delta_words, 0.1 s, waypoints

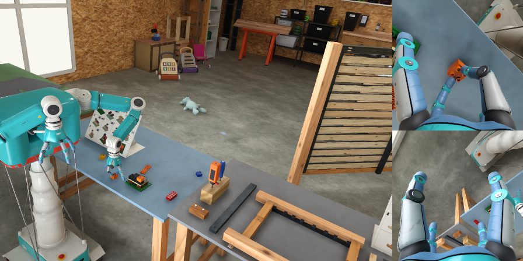R -500 708 1062, 0 100 0, 57 0 82, 126, tips 0 -73 123, 72 0 123, 0 72 123, -72 0 123. L -380 1097 1493, -1 100 0, -65 -1 -76, 18, tips 0 16 123, 89 0 114, 0 -16 123, -89 0 115. Base. Camera 1129, 5 45 89, 99 -10 0

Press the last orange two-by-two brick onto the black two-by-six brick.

R left 1 tipaway 0 L up 45 ccw 1 close 15t500492496i491500506m500513494r508500505 B500500500
